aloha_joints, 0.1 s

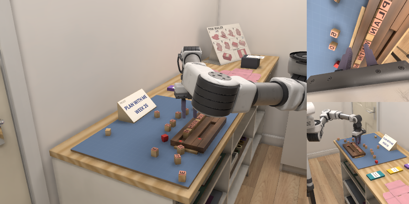R joints -61 99 82 128 78 91 -8, 614 -21 76, 0 1 -100, -86 -52 0, 31. Torso joints 586. Base. Camera 286 883 498, 44 -82 -36, -89 -46 -2
[-1.073, 1.724, 1.428, 2.227, 1.367, 1.594, -0.137, 0.28, 0.586, 0.000, 0.000, 0.000]

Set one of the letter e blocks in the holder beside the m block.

[-0.904, 1.767, 1.462, 2.164, 1.351, 1.552, -0.652, 0.28, 0.585, 0.000, 0.000, 0.000]
